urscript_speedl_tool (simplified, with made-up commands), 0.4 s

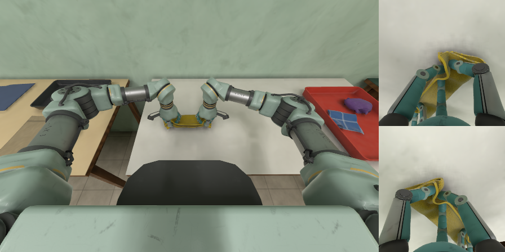R 91 566 415, 0 100 1, -86 0 -51, 18, tips 0 -23 145, -3 0 144, -21 14 145. L -101 566 413, 1 100 1, -87 0 50, 20, tips 0 24 144, -3 0 144, -23 -15 145. Base. Head 0 54. Camera 588, 0 82 58, 100 0 0

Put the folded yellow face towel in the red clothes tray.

right: speedl(in_tool([-0.033, -0.019, -0.089, 0.00, 0.00, 0.00]), a=5)
right: rq_move(229)
right: set_thumb([0.000, 0.000, 0.000])
right: set_index([-0.003, -0.001, 0.001])
right: set_middle([0.003, -0.001, 0.000])
left: speedl(in_tool([-0.033, 0.018, -0.091, 0.00, 0.00, 0.00]), a=5)
left: rq_move(227)
left: set_thumb([0.000, -0.003, 0.000])
left: set_index([-0.001, 0.002, 0.001])
left: set_middle([0.000, 0.002, 0.000])
set_base([0.000, 0.000, 0.000])
set_head([0.00, 0.00])
